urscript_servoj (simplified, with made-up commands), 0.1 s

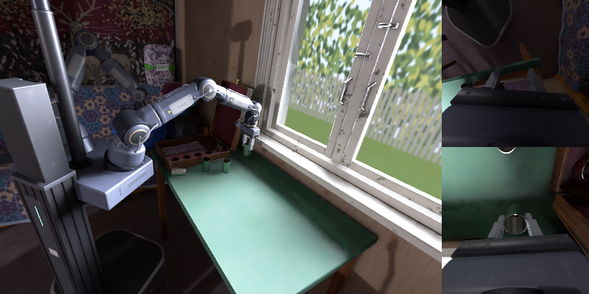R joints 25 58 -24 43 5 69 -1, 556 -550 127, 0 0 -100, 58 81 0, 45. L joints -25 43 9 112 -35 43 3, 373 11 152, 0 0 -100, 85 52 0, 55. Torso joints 548. Base. Camera -550 -783 669, 84 30 -45, 36 -93 6
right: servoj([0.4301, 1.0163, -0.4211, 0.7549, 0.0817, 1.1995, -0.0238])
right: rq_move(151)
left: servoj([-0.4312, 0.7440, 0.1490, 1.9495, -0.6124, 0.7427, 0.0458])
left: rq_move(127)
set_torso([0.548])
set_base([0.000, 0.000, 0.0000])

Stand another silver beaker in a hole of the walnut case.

right: servoj([0.3839, 0.9547, -0.4393, 0.8834, 0.0799, 1.1429, -0.0159])
right: rq_move(169)
set_base([0.000, 0.000, 0.0005])
